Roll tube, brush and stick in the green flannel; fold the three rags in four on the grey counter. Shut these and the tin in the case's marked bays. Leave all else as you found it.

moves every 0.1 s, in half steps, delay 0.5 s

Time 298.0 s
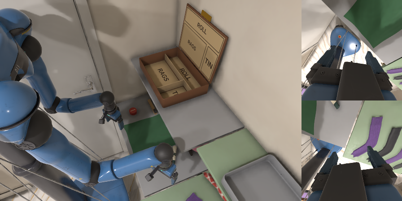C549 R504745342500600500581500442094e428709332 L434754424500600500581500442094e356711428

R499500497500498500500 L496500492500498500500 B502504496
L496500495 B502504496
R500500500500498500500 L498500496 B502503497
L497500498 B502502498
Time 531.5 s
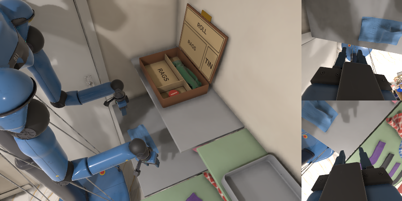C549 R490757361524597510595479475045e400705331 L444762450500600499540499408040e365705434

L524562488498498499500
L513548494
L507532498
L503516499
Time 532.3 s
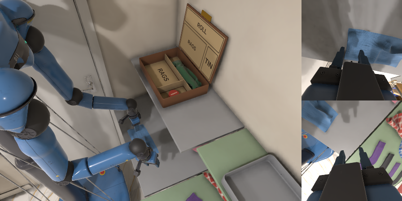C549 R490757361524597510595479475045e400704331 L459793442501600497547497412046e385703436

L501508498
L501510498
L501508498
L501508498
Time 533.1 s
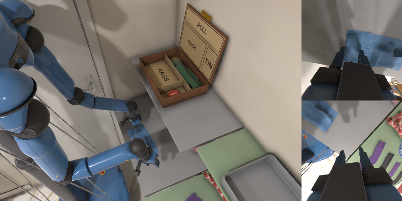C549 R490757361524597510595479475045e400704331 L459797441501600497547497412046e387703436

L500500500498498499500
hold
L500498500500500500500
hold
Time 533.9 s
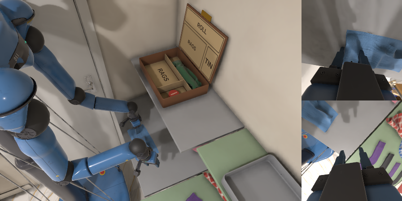C549 R490757361524597510595479475045e400704331 L460799441501600496548496412046e388703436

L505500493
L502500494500500500490
L502502494
L502502494500500500496
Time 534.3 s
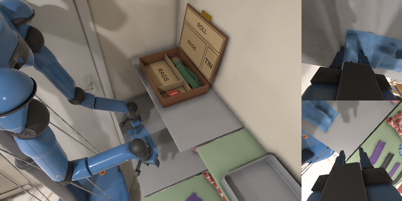C549 R490756361524597510595479475045e400704331 L459799441501600497548496412046e388703436

L502504494
L502504494500500500494
L503502493
L501502492500500500493
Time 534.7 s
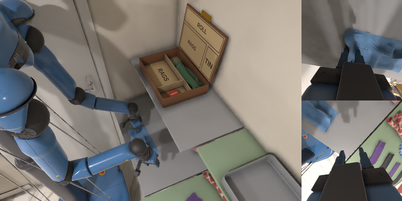C549 R490757361524597510595479475045e400704331 L460799440501600497547496412025e389703436

L504504491500500500493
L504504491
L503504493
hold
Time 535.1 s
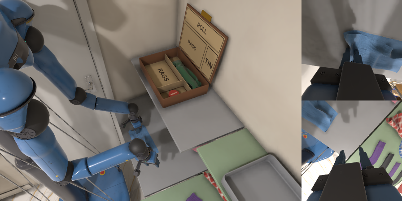C549 R490756361524597510595479475045e400704331 L461799438502600497547496412015e390702436

hold
hold
L500500500
L500500500500500500495
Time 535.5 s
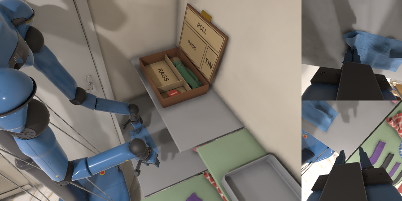C549 R490756361524597510595479475045e400704331 L462799437502600497547496412007e391702435

hold
hold
hold
hold
hold
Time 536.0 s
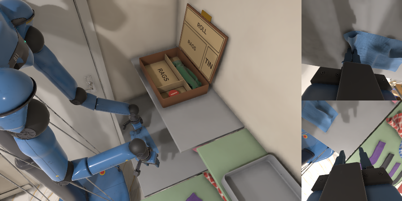C549 R490757361524597510595479475045e400705331 L462799437502600497547496412006e391702435

hold
L500500500500500500510
L500500500500500500503
L500500500500500500495
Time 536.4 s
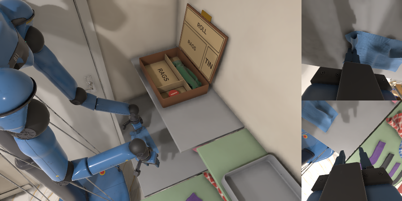C549 R490756361524597510595479475045e400705331 L462799437502600497547496412004e391702435

hold
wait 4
L498486499
L496472500501502503500
L491458501
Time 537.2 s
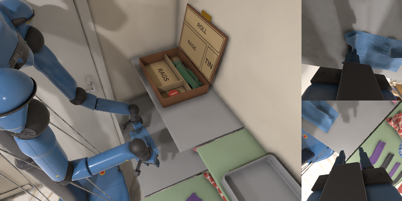C549 R490756361524597510595479475045e400705331 L462799436502600497547496412003e391702435

L489446500502504501500
L489440502502504501500
L487442506
L487442510501502503500
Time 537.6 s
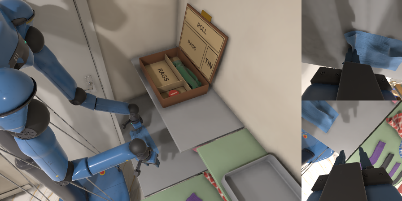C549 R490757361524597510595479475045e400705331 L462797436502600497547497412003e390702435

L487442512502504501500
L484442513
L482444514502502501500
L479446515
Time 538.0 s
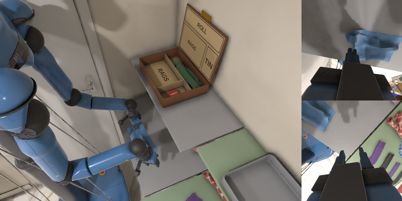C549 R490756361524597510595479475045e400705331 L460785437501600498545498411003e383704435

L479446515501504503500
L476448517501504503500
L474448518502504501500
L469450520500504500500
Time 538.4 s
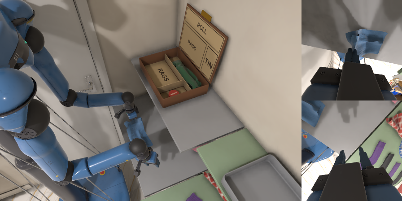C549 R490757361524597510595479475045e400705331 L456772440501600499544499410003e377704435

L468452522500504500500
L465458523500504500500
L465462525499504502500
L465470525499504502500
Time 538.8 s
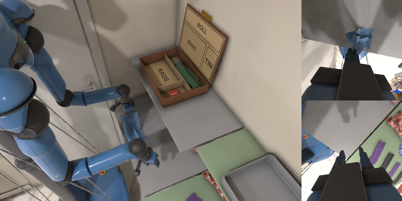C549 R490757361524597510595479475045e400704331 L451760443500600500541500409003e373705435

L469478524502504501500
L475484520
L482490514
hold
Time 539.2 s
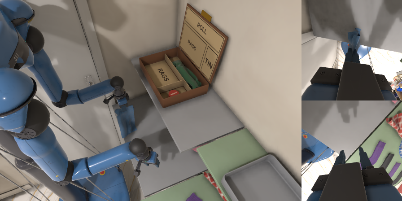C549 R490757361524597510595479475045e400704331 L444750448500600500538499408003e367705434

L499498502
hold
L500500500
hold
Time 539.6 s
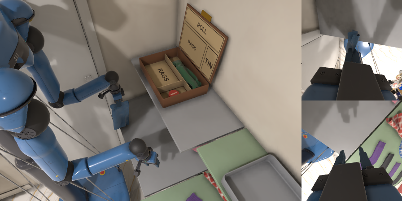C549 R490757361524597510595479475045e400704331 L438746453500600500536500407003e363705433

hold
hold
hold
L509494510500502500500
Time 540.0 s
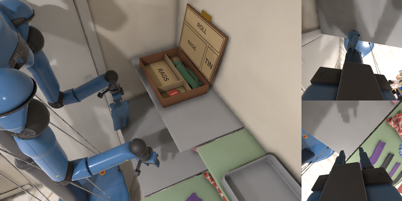C549 R490757361524597510595479475045e400704331 L437745453500600500536500407003e362705432

L517492517
L519502507
L517518489
L518532475
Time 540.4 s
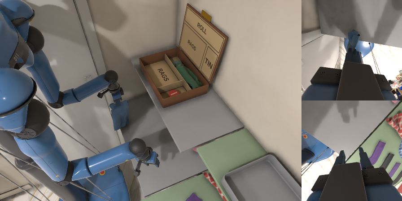C549 R490756361524597510595479475045e400704331 L437745453500600500537500407003e362705432

L517540466
L514540463
L513536462
L514534465
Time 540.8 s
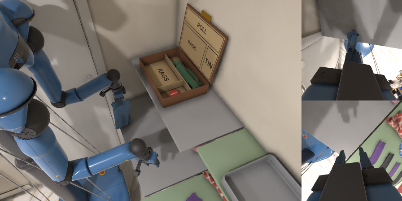C549 R490757361524597510595479475045e400704331 L440746455499600500536500407003e365705433

L514534465
L512534464
L512532464
L512532464
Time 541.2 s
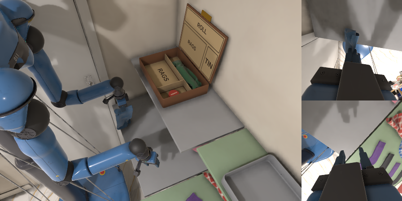C549 R490756361524597510595479475045e400704331 L444754448499600500536501407003e366705434

L513534462
L513534462
L512532464
L512532464
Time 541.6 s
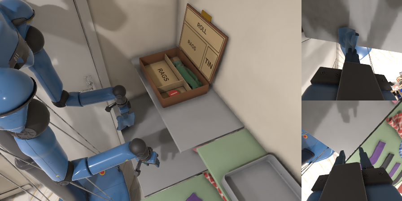C549 R490757361524597510595479475045e400704331 L447762440499600500536501407003e367705434

L512532464
L512532464
L510532463
L511530461
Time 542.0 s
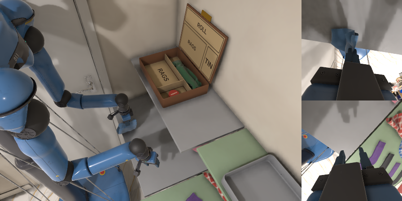C549 R490756361524597510595479475045e400704331 L450770431500600500536501407003e370705434

L513530462
L511526466
L510522469
L505516476
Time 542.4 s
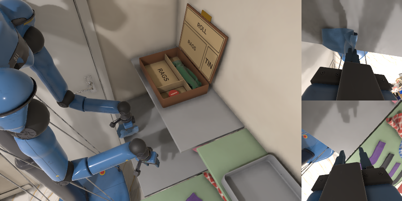C549 R490757361524597510595479475045e400704331 L452777423500600500536501407003e374705434

L505510482
hold
L499500497
hold
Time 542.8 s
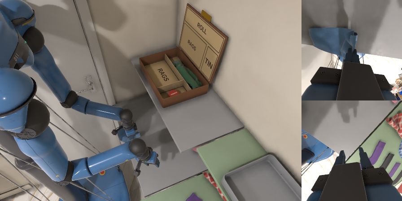C549 R490757361524597510595479475045e400704331 L455783415500600500536500407003e379704432

hold
hold
L496494509
L491488518500498500500
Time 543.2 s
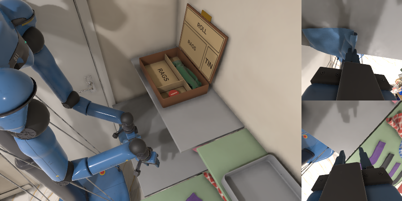C549 R490757361524597510595479475045e400704331 L456785412500600500536500407003e381704431

L486486525500496500500
L484484530500494500500
L483488534500494500500
L482494536501494498500
L480500535500494500500
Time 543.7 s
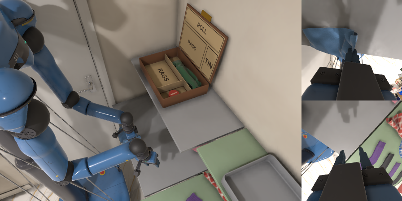C549 R490757361524597510595479475045e400704331 L455785413500600500536500407003e381704431

L480504535500494500500
L480508535
L479512533500496500500
L479514533500494500500
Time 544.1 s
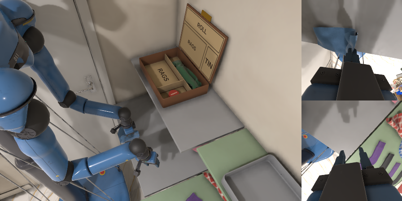C549 R490756361524597510595479475045e400704331 L452782419500600500539500408003e375705433

L481514531
L485518528502496501500
L485524527502496501500
L486524525500496500500
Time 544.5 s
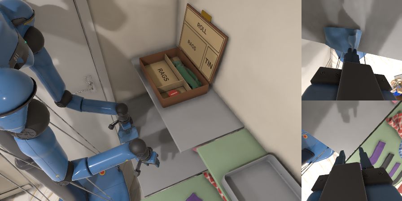C549 R490757361524597510595479475045e400704331 L448783427500600499543499410003e370705434

L488522519
L490520513
L495514509
L498506506
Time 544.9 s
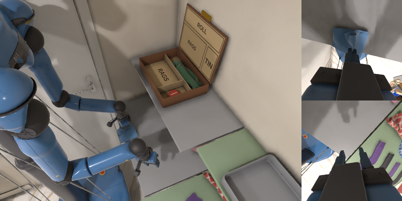C549 R490756361524597510595479475045e400704331 L444786434500600499546499411003e367705434

hold
L500498500500498500500
hold
hold
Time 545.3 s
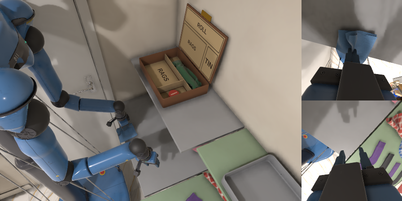C549 R490757361524597510595479475045e400704331 L441791438500600499548499412003e366705434

hold
L496498511502500501525
L489496522503502499540
L488486521501506498540
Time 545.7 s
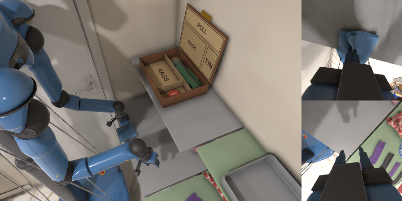C549 R490757361524597510595479475045e400704331 L441792439500600499548499413003e366705434

L488476515501512498540
L489466506503518497534
L491462501504524495522
L492472499505528493500
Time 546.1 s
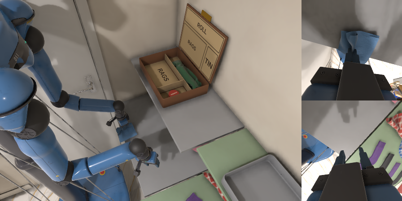C549 R490757361524597510595479475045e400704331 L440792441500600500548500413004e366705434

L494484498507530494506
L493490495508530495500
L491492495507532494500
L491492495507532494500
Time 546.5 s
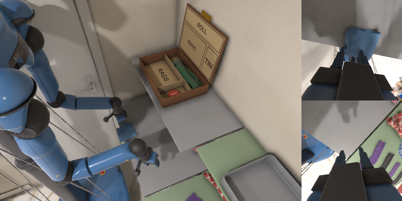C549 R490757361524597510595479475045e400705331 L438786443503600501539500408050e361705433

L492492493507532494504
L491494490507532494500
L491496490507530494500
L491496490508530495500
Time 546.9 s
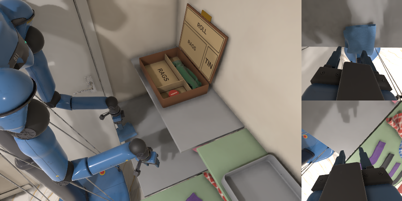C549 R490757361524597510595479475045e400705331 L436782442508600505517504401063e355704433

L494496489508532495503
L491498490507532494500
L491498490507530494500
L491498490508530495500
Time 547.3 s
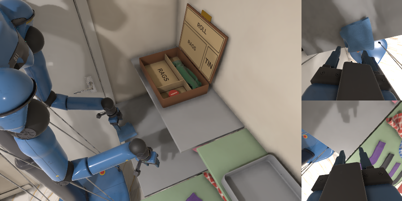C549 R490756361524597510595479475045e400704331 L434781441514599508492509401067e349703433

L493498491511530494500
L492500493514530492500
L492500493514528492503
L492500493514528492500
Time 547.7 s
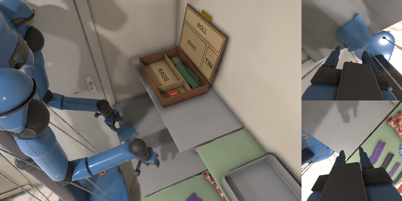C549 R490757361524597510595479475045e400704331 L432780439520597509469515406070e344701435

L493502491516528493500
L493502491516528493500
L493502491516528493500
L493502491516528493500
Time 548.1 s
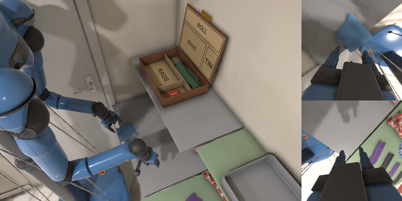C549 R490757361524597510595479475045e400704331 L430780437528595513450526417070e339700437

L493504491514528492500
L493504491513526494500
L495504492510522495503
L496502494508516497500
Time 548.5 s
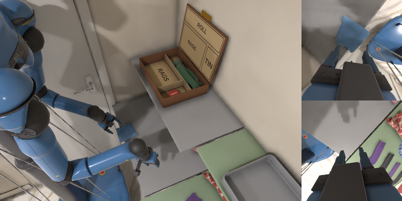C549 R490757361524597510595479475045e400705331 L429780435536592517435537434073e335698442

L497502497506510496500
hold
L500500500500502500500
hold
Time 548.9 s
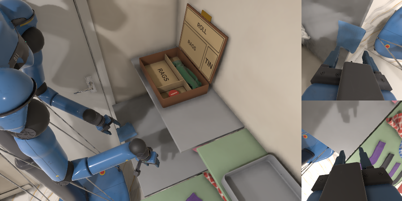C549 R490756361524597510595479475045e400705331 L427781433544588518425547453073e333697447

hold
hold
L501508498502500501500
L502518494504500500497
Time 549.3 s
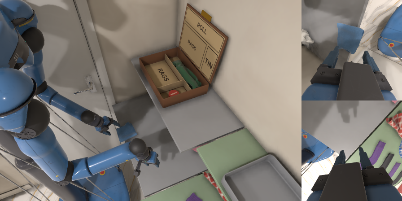C549 R490757361524597510595479475045e400704331 L427782432547586518424550459076e333696450

L505528493504502500500
L507536494506502502500
L509538493506502500500
L508538495505502498500
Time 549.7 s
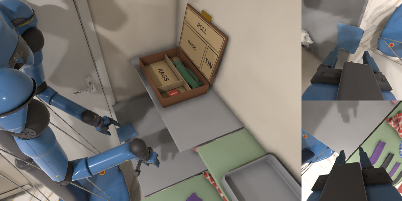C549 R490756361524597510595479475045e400704331 L427782432547587518423550460076e333696449

L510538495505502493500
L511536498507502488500
L515528499509504482500
L521516502511504478500
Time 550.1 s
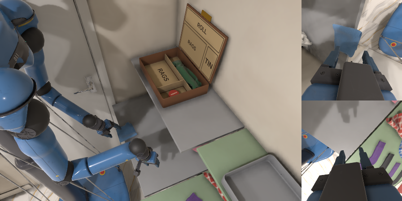C549 R490756361524597510595479475045e400705331 L428789431547586521423551462073e338698450

L523506507509502476500
L527498508509502478500
L522496509508502484500
L517496507505500487500
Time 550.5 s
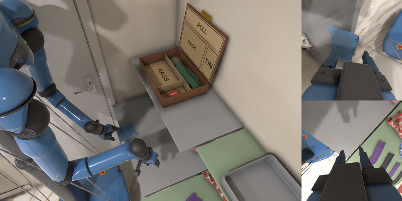C549 R490756361524597510595479475045e400704331 L431797430553581525426559467073e345700449

L509498504503500493500
hold
hold
hold
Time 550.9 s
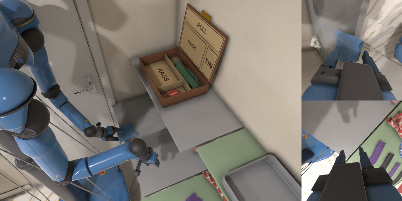C549 R490757361524597510595479475045e400704331 L436798431566569529436572473073e350702448

L498498499500500500488
L496498500500500500477
hold
L496500499498500499467
hold
L496498499500500500468
